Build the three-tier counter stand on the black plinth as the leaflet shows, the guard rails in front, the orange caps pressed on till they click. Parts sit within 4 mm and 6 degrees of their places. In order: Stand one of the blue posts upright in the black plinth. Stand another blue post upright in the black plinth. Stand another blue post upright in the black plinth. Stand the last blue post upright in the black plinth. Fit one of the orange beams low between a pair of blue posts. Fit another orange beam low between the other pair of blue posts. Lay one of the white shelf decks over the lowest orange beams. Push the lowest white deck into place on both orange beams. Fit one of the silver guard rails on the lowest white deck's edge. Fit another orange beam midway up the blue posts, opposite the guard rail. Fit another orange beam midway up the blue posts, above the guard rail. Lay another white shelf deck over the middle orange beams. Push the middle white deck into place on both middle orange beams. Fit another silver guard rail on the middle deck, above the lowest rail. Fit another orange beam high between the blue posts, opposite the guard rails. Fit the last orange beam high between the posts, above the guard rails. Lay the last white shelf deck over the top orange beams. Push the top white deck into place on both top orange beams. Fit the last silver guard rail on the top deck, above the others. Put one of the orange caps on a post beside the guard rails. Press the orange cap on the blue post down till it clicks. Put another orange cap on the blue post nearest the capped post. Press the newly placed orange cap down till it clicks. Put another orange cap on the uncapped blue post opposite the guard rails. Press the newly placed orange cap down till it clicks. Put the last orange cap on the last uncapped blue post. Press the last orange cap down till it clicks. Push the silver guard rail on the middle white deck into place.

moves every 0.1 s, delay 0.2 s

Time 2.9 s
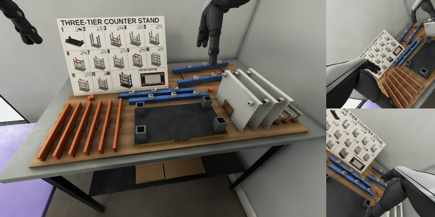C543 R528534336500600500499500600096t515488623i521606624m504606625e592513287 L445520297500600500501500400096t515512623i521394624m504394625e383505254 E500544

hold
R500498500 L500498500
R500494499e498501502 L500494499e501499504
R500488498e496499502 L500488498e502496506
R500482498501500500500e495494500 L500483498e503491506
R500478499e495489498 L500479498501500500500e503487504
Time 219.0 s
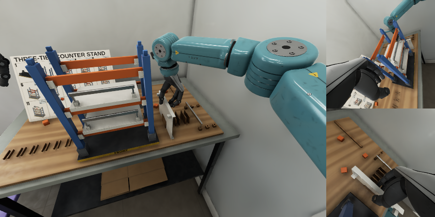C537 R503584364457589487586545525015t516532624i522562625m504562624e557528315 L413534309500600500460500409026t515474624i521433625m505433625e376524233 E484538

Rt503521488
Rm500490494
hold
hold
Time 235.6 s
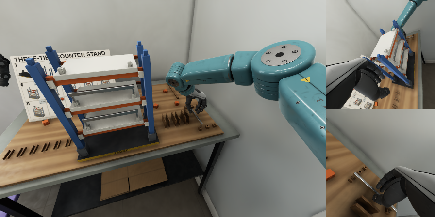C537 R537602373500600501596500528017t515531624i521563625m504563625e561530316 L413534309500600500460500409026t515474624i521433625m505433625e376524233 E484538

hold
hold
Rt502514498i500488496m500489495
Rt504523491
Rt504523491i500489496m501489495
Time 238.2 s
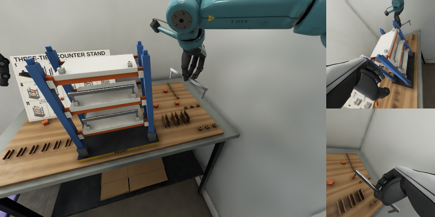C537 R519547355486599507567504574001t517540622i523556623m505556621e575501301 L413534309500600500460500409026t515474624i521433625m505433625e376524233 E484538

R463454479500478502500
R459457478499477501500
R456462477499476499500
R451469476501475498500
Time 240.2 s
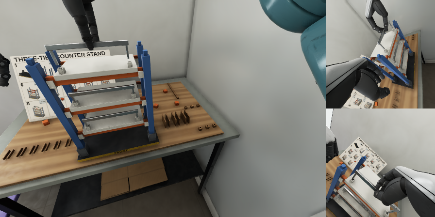C537 R460520331495600503466495594001t517540622i523556623m505556621e541495295 L413534309500600500460500409026t515474624i521433625m505433625e376524233 E484538

R500504501
R500504500
R500505499
R500506499
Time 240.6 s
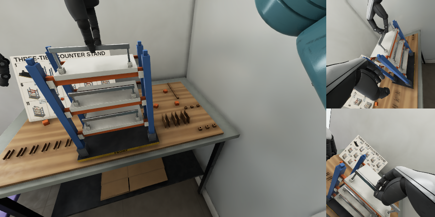C537 R460522332495600501467497594001t517540622i523556623m505556621e541496295 L413534309500600500460500409026t515474624i521433625m505433625e376524233 E484538

R500505499
R499505498
R498504498
R499502498
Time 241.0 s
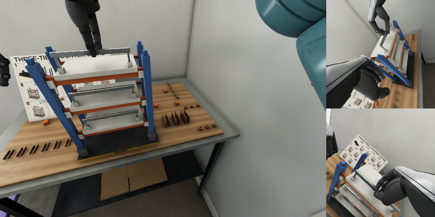C537 R460524331495600501467497594001t517540622i523556623m505556621e541496296 L413534309500600500460500409026t515474624i521433625m505433625e376524233 E484538

hold
hold
R500500500
Rt501517492i499492496m500493496
Rt500506498i500497499m500498499
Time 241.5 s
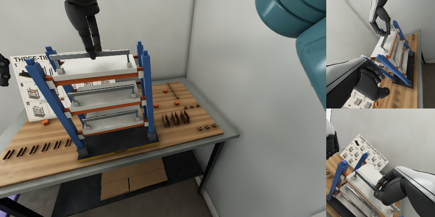C537 R460525331495600501467497594001t518540622i523556623m505556621e541496296 L413534309500600500460500409026t515474624i521433625m505433625e376524233 E484538

Rt500499500i500501500m500501500
Rt500499500i500501500m500501500
Rt500499500i500502500m500502500
Rt500498500i500502500m500502500
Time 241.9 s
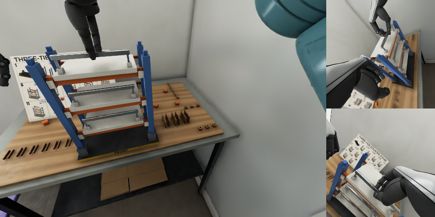C537 R460525331495600501467497594004t518538623i524558623m505557622e541496296 L413534309500600500460500409026t515474624i521433625m505433625e376524233 E484538

Rt500497500i500503500m500503500
Rm500502500
Rt499494501i499503501m500503502
Rt498494502i498503502m500504503
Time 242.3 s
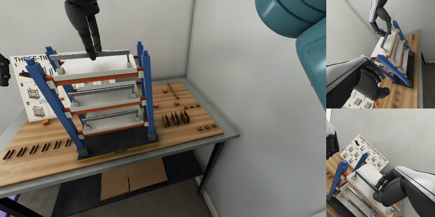C537 R460525331495600501467497594010t517536623i524561623m505560622e541496296 L413534309500600500460500409026t515474624i521433625m505433625e376524233 E484538

Ri498503502m500504503
R500496500t499497501m500503502
R500491500i499501500
R500484500m500501500
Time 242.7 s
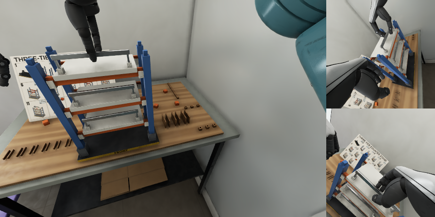C537 R460525331495600501467497594020t516529624i522565625m504564625e541496296 L413534309500600500460500409026t515474624i521433625m505433625e376524233 E484538

R500479500i500501500
R500481500m500501500
R500488499
R500494500
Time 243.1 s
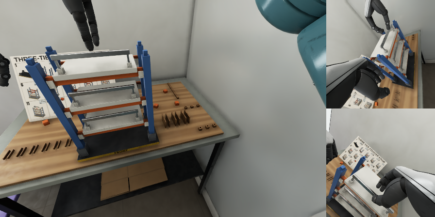C537 R460518331495600501467497594021t516529624i521565625m504565625e540495294 L413534309500600500460500409026t515474624i521433625m505433625e376524233 E484538

hold
hold
hold
B503502500
B512507500
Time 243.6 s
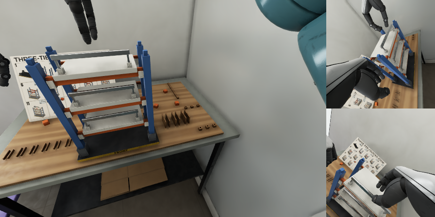C537 R460516331495600501467497594022t516529624i521565625m504566625e538494293 L413534309500600500460500409026t515474624i521433625m505433625e376524233 E484538

B524514500
R497502503499500499500t500499500 B536521499
B545526499
B550529499
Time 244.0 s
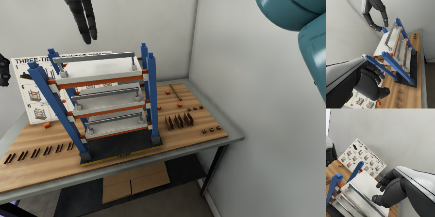C537 R460516331495600501467497594022t516528624i521565625m504566625e538494293 L413534309500600500460500409026t515474624i521433625m505433625e376524233 E484538

R500500500 B551530499
B548528499
B542524500
B532519500
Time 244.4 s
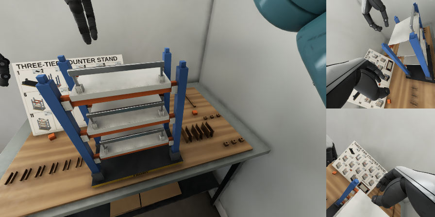C537 R460516331495600500467498594023t515528625i521565625m504566625e540494291 L413534309500600500460500409026t515474624i521433625m505433625e379524231 E484538

B520512500
B508504500
hold
hold
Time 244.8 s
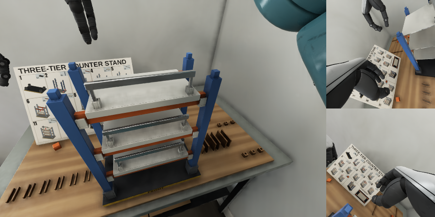C538 R460516331496600500467498594023t515528625i521565625m504566625e539494292 L413534309500600500460500409026t515474624i521433625m505433625e377524232 E484538

hold
hold
hold
hold
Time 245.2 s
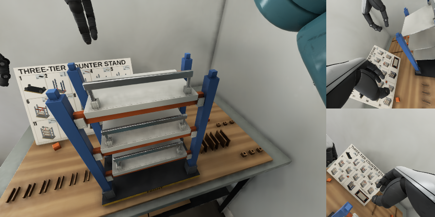C537 R460516331495600501467498594023t515528625i521565625m504566625e538494293 L413534309500600500460500409026t515474624i521433625m505433625e376524233 E484538

hold
hold
R504503502499503500500t500495500i500506500m500506500 L499506502500501500500t500505500i500494500m500494500
R511507505499506501500t500493500i500508500m500508500 L498513504500502500500t500506500
R522515511498509501500 L496526507500504500500
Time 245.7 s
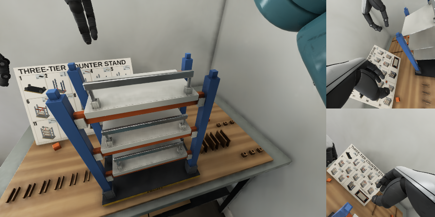C537 R460516331495600501467498594023t515528625i521565625m504566625e538494293 L413534309500600500460500409026t515474624i521433625m505433625e376524233 E484538

R533523517497511502500 L494537510500505501500
R542530522497513502500 L492547512500507501500
R546534525496515502500t500499500 L492553513500509500500
R547536525495516502500 L490556513500510500500e497520501
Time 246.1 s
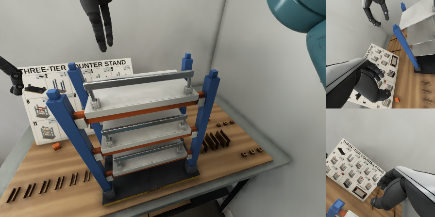C537 R471523336493600498481500598037t515521624i521573625m504574625e551496299 L411547313499600500454499411037t515480624i522427625m504427625e374531233 E484538

R546537525494517501500 L489556514501511499500
R546537525493518501500 L488555515501512499500
R545538525492519501500 L487555516501512499500
R545540525492521500500 L485553518501511500500
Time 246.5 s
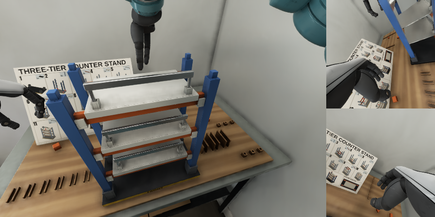C537 R488537345489599494502506600038t515521624i521573625m504574625e562501303 L407568318500600500442500418038t515480624i522427625m504427625e373538233 E484538

R544540524492522499500e518516506 L485551519501510500500
R544540524493523498500e513514505 L486546517500508500500
R543541523493524497500 L488539514499506501500
R543542521494525496500 L493528508499504501500e507508512
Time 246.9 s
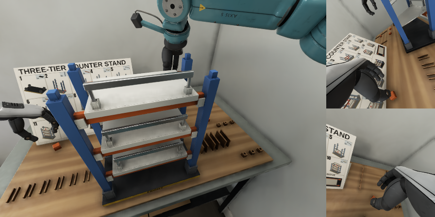C537 R507553356486598486531518593038t515521624i521573625m504574625e572509307 L401590325501600501430501429038t515480624i522427625m504427625e375548239 E484538

R543543519496527494500 L497518504500502501500
R543543516499528492500 L499507501
R542544514502528491500 L499503500
R542544511504528490500
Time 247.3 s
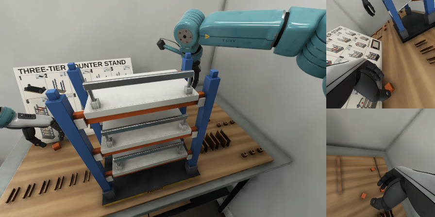C537 R525571365485597483564523574038t515521624i521573625m504574625e575516310 L398603329500600500425500433038t515480624i522427625m504427625e378552245 E484538

R541544507506527490500
R537542503507524491500
R531538500507520492500
R520529499505512495500
